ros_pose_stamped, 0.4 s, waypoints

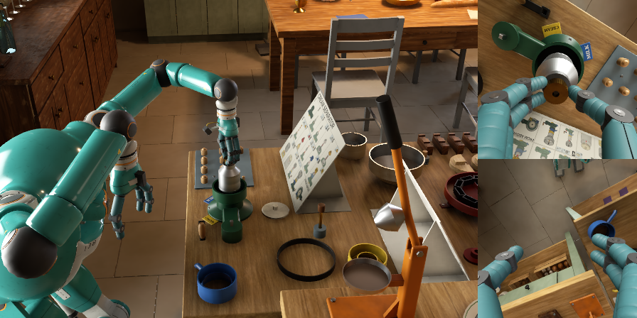R 357 -203 1113, 0 1 -100, 17 99 1, 86, tips 0 -53 145, 12 51 147, -12 51 147. L 446 373 948, 1 -2 -100, -63 78 -2, 25, tips 0 21 146, 12 -21 147, -12 -21 147. Base. Camera 808 -1148 1871, -18 84 -51, 98 20 -2
right_pose: {position: {x: 0.3572, y: -0.2035, z: 1.1135}, orientation: {x: 0.086, y: 0.996, z: 0.006, w: 0.002}}
right_gripper: {position: 0.0862}
right_thumb: {thumb_x: 0.0000, thumb_y: -0.0525, thumb_z: 0.1454}
right_index: {index_x: 0.0115, index_y: 0.0509, index_z: 0.1469}
right_middle: {middle_x: -0.0115, middle_y: 0.0507, middle_z: 0.1466}
left_pose: {position: {x: 0.4456, y: 0.3731, z: 0.9484}, orientation: {x: -0.335, y: 0.942, z: -0.013, w: 0.000}}
left_gripper: {position: 0.0251}
left_thumb: {thumb_x: 0.0000, thumb_y: 0.0212, thumb_z: 0.1460}
left_index: {index_x: 0.0115, index_y: -0.0207, index_z: 0.1466}
left_middle: {middle_x: -0.0115, middle_y: -0.0213, middle_z: 0.1467}
base: {forward: 0.0000, left: 0.0000, turn_left: 0.000}

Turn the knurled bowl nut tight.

right_pose: {position: {x: 0.3572, y: -0.2035, z: 1.1134}, orientation: {x: 0.086, y: 0.996, z: 0.006, w: 0.002}}
right_gripper: {position: 0.0867}
right_thumb: {thumb_x: 0.0000, thumb_y: -0.0522, thumb_z: 0.1455}
right_index: {index_x: 0.0115, index_y: 0.0518, index_z: 0.1468}
right_middle: {middle_x: -0.0115, middle_y: 0.0511, middle_z: 0.1466}
left_pose: {position: {x: 0.4459, y: 0.3741, z: 0.9487}, orientation: {x: -0.073, y: 0.997, z: -0.012, w: -0.003}}
left_gripper: {position: 0.0064}
left_thumb: {thumb_x: 0.0000, thumb_y: 0.0027, thumb_z: 0.1383}
left_index: {index_x: 0.0115, index_y: -0.0076, index_z: 0.1418}
left_middle: {middle_x: -0.0115, middle_y: -0.0078, middle_z: 0.1420}
base: {forward: 0.0001, left: 0.0003, turn_left: 0.000}
